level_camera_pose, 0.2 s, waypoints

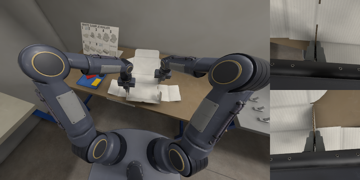R 198 546 484, 3 97 26, 99 0 -11, 2. L -55 546 383, 0 100 -2, 99 0 -11, 2. Base. Head 6 54. Camera 613, 0 81 58, 100 0 0
R550636371503597526599500489002 L486636346500600498599500489002 B500500500 E500500

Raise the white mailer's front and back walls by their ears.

R549638368504593537599500490000 L487639349498599484599500490000
